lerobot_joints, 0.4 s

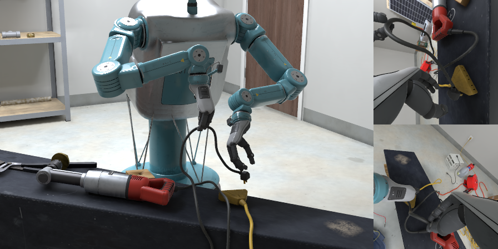R joints 91 35 -68 119 60 -104 84, 529 -119 642, -40 7 -92, 90 -16 -40, 4, tips 14 32 126, 21 50 125, 2 52 127. L joints 75 22 -83 103 14 -64 11, 593 11 512, 43 28 -86, -43 90 8, 42, tips 15 -18 125, 21 -76 126, 4 -75 125. Torso joints 14. Camera 1962 -900 1101, -86 43 -27, 45 89 0
{"right_j1.pos": 91.0, "right_j2.pos": 34.6, "right_j3.pos": -68.3, "right_j4.pos": 118.7, "right_j5.pos": 59.7, "right_j6.pos": -104.2, "right_j7.pos": 84.4, "right_grip.pos": 4, "right_thumb_x.pos": 13.9, "right_thumb_y.pos": 32.2, "right_thumb_z.pos": 125.9, "right_index_x.pos": 21.5, "right_index_y.pos": 50.1, "right_index_z.pos": 125.3, "right_middle_x.pos": 2.0, "right_middle_y.pos": 52.3, "right_middle_z.pos": 127.3, "left_j1.pos": 75.4, "left_j2.pos": 21.8, "left_j3.pos": -82.7, "left_j4.pos": 103.4, "left_j5.pos": 14.2, "left_j6.pos": -64.4, "left_j7.pos": 11.4, "left_grip.pos": 44, "left_thumb_x.pos": 14.7, "left_thumb_y.pos": -18.1, "left_thumb_z.pos": 124.6, "left_index_x.pos": 21.3, "left_index_y.pos": -75.6, "left_index_z.pos": 125.7, "left_middle_x.pos": 3.9, "left_middle_y.pos": -75.4, "left_middle_z.pos": 125.4, "t1.pos": 14.1}

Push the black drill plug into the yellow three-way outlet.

{"right_j1.pos": 91.0, "right_j2.pos": 34.5, "right_j3.pos": -68.3, "right_j4.pos": 118.7, "right_j5.pos": 59.8, "right_j6.pos": -104.3, "right_j7.pos": 84.6, "right_grip.pos": 0, "right_thumb_x.pos": 18.5, "right_thumb_y.pos": 65.7, "right_thumb_z.pos": 111.9, "right_index_x.pos": 19.1, "right_index_y.pos": 33.1, "right_index_z.pos": 117.1, "right_middle_x.pos": 4.7, "right_middle_y.pos": 39.2, "right_middle_z.pos": 120.3, "left_j1.pos": 73.6, "left_j2.pos": 20.7, "left_j3.pos": -82.9, "left_j4.pos": 99.5, "left_j5.pos": 14.3, "left_j6.pos": -61.9, "left_j7.pos": 11.5, "left_grip.pos": 44, "left_thumb_x.pos": 14.8, "left_thumb_y.pos": -17.9, "left_thumb_z.pos": 124.6, "left_index_x.pos": 21.2, "left_index_y.pos": -75.6, "left_index_z.pos": 125.7, "left_middle_x.pos": 4.0, "left_middle_y.pos": -75.3, "left_middle_z.pos": 125.3, "t1.pos": 14.1}
